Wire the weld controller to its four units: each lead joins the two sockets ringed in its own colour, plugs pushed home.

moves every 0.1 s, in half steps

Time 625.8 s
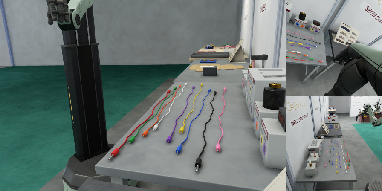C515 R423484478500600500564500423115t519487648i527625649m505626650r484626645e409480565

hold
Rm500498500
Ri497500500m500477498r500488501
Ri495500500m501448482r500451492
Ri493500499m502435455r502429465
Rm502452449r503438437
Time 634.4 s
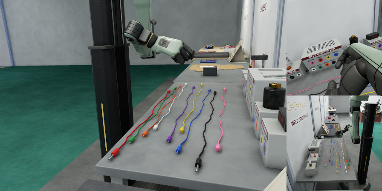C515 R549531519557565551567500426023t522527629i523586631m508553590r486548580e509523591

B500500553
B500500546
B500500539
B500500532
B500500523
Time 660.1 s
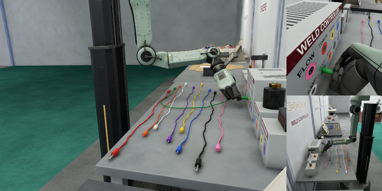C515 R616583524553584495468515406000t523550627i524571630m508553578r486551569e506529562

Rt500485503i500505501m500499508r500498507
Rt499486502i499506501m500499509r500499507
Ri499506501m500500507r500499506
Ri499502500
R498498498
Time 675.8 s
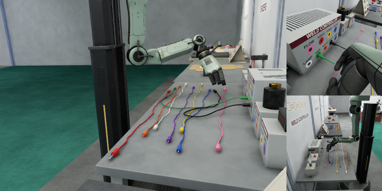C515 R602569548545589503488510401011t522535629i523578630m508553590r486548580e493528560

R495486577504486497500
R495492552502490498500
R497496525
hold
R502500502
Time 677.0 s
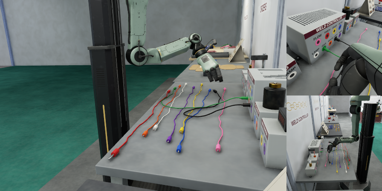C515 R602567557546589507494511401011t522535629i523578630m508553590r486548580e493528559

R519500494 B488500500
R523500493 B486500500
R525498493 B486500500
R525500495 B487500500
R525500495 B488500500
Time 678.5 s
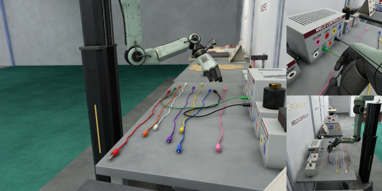C515 R601568558546589507495511401011t522535629i523578630m508553590r486548580e490529564

R502510508502478502500
R503506504502470502500
R502506502502468500500
R503506504502466500500
R503508505500466502500
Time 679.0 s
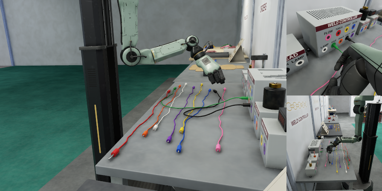C515 R602570560541589521522512403011t522535629i523578630m508553590r486548580e484529563

R506508507500466502500
R506510507500464500500
R504512507502464500500
R502514510502466500500
R503514514500466500500
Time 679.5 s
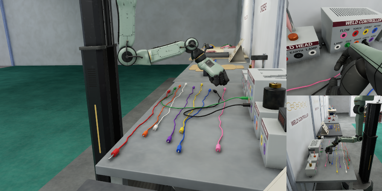C515 R603573563530589533553513416011t522535629i523578630m508553590r486548580e480528564

R503516514500466500500
R503518514500466500500
R501518514500464500500
R499516515500464498500
R495514513501466496500
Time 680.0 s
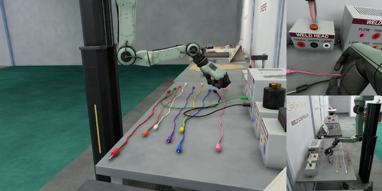C515 R603578567518589541578513438011t522535629i523578630m508553590r486548580e480528565

R493514514501466496500
R493516514501468496500
R493518514501470496500
R495520515500478498500
R499520516500486498500
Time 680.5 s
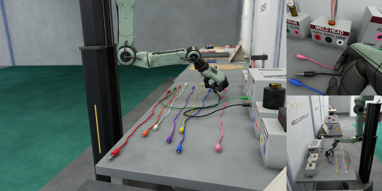C515 R600583571508589545592510463011t522535629i523578630m508553590r486548580e481528566

R500512510
hold
hold
hold
R507502515500498498500
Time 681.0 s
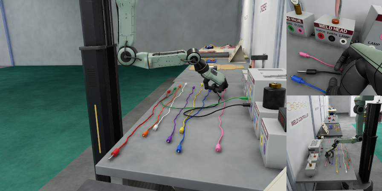C515 R600584573508589546593510465011t522535629i523578630m508553590r486548580e481528566

R515504532499494496500
R524508546499490494500
R527516554498488492500
R521524541499492494500
R510530520499496496500
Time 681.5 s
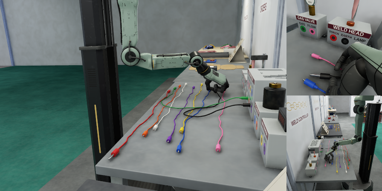C515 R606589584508589545596505473011t522535629i523578630m508553590r486548580e485529565

R504528507500498498500
R500522502
R500512500
hold
hold
Ri500500501
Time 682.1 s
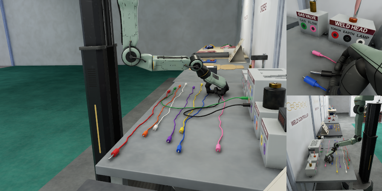C515 R607592585509589545596503474011t522535629i523578630m508553590r486548580e486529565

Rt500503500i500497501
Rt500504500i500496501
Rt500504500i500495500
Rt500503500i501495500
Ri501495500
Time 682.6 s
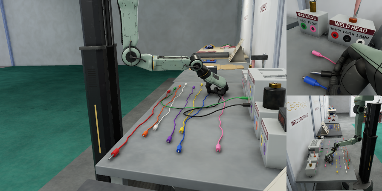C515 R607592585509589545596503473005t522539629i524574630m508553590r486548580e486529565

Ri501495500
Rt500502500i500495500
Rt500503500i500495500
Rt500504500i500495500
Rt500504500i501495500
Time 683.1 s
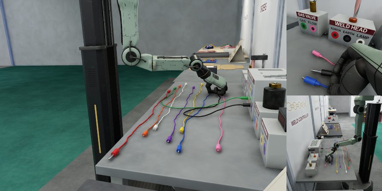C515 R607592585509589545596503473000t522542629i524568631m508553590r486548580e486529565

Rt500501499i500498499
Rt500504498i501495498m500500497r500500498
Rt501508496i502492495m500500496r500500496
Rt501509496i502491495
R498496500i501492496m500500496r500500496
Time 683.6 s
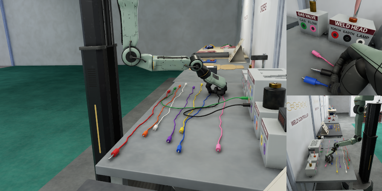C515 R607593585509589545596504474000t523545628i526565630m508553586r486548576e486529565

R500486500m500500496r500500497
R502474500500504502500t501507497i501493497r500500497
R505466497500510502500t500504498i501496498m500500496r500501497
R509466496500518502500m500500496r500501497
R511476496501528504500t500504498i500496498r500501497
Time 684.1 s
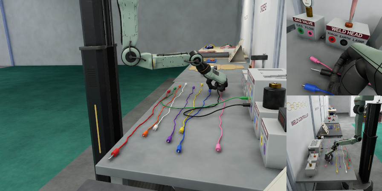C515 R608586584511589544594505466000t523544628i525565631m508553580r486549572e486529565

R515486495501534506500t500505498i500495498m500500497r500501497
R515494495501536504500t501506497i501494497m500501497
R516498497501536504500t501507497r500501498
R512500498503536504500t501508496i502493496r500502499
R510500498503536504500t501509496i502492496
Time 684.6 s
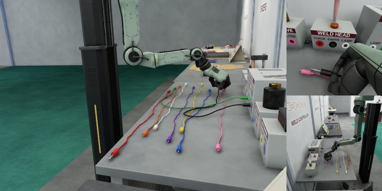C515 R612584583522589540577509437000t523544629i525564631m508554576r486551568e488529564

R508500498501536504500i501491495r500501499
R508496500501536504500
R508496500500536502500
R506498501500536502500
R504498501500536502500
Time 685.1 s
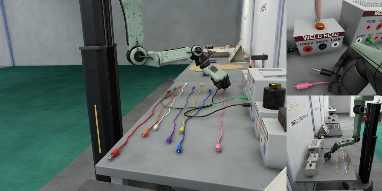C515 R614583582532589531551512415000t522545629i525564631m508554576r486552567e494529565

R504496501500536502500
R504498501500536502500
R506500501500536502500
R506500501500536502500
R505500503500534502500
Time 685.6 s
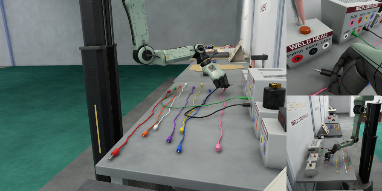C515 R616583582540589519518513402000t522545629i525564631m508554576r486552567e503528569

R505500503502534502500
R502500502502536502500
R502500502500536502500t501508496i502493496m500500499
R505498503500536500500t501509496i502492496
R507498503500536500500t501508496
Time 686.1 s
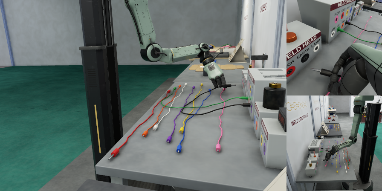C515 R617583582545589506484514402000t523545629i526564631m508554576r486552567e514526575

R510500500500534502500t501507497i501493497
R518502496500530502500t500506497i500494497
R525504493500522502500t500505497i500495497
R531506492500512502500t500505498i500495498
R525506493m500500501
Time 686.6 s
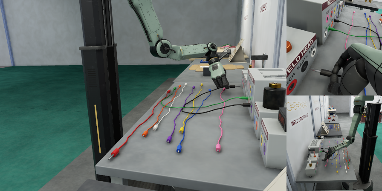C515 R623584580544590495461514409000t522544629i525564631m508554575r486552567e527521580

R509502496502502500500r500500501
hold
R498500500i501495497
hold
hold
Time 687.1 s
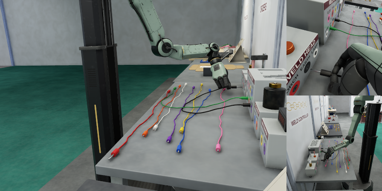C515 R624584580544590495460515409000t522544629i525564631m508554576r486552568e528521580

R504500499500502500500
R506500499500506500500
R507500496500508500500
R507500496500508500500
R512498498
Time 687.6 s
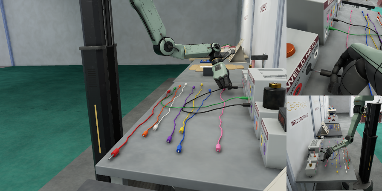C515 R626584579544590493456515412000t522544629i525564631m508554576r486552568e532519581

R513500495
R511500496
R511500496
R511500496
R511498496
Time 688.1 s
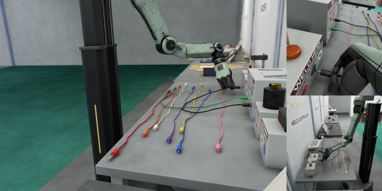C515 R629584578544590493455515412000t522544629i525564631m508554576r486552568e535518581

R513498495
R513500495t501506497i501494497
R512500498t501507497
R508500498t501508496i501493496
Rt502509496i502492496r500500499
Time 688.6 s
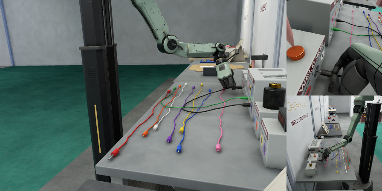C515 R631584577544590493455515412000t521545629i525564631m508554576r486552568e537517581

Rt502510495i502491495
R504498499
R512498498
R517500494m500500499
R523498493
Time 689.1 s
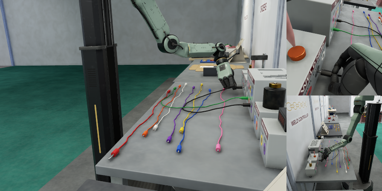C515 R631585577543590493455514412000t521545629i525564631m508554576r486552567e537516581

R529496492
R535496491
R531500490500500500500
hold
hold
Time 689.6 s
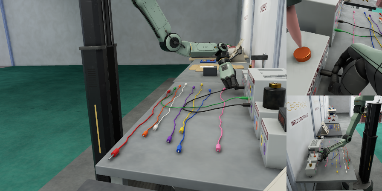C515 R634584576543590492455514412000t521545629i525564630m508554575r486552567e540515582

R515498495
R512498498
R510498498
hold
hold
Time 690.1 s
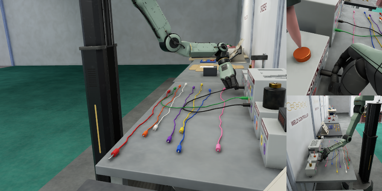C515 R634584576543590492455514412000t521545629i525564631m508554575r486552567e540515582

R506500499t502508496i501492496m500500501r500500501
R502500500t502501498i500501498m500499506r500498505
R500500500t501492501i498510500m500499511r500499506
Rt501490500i498513500m500499512r500497509
Rt500490501i498512501r500498508
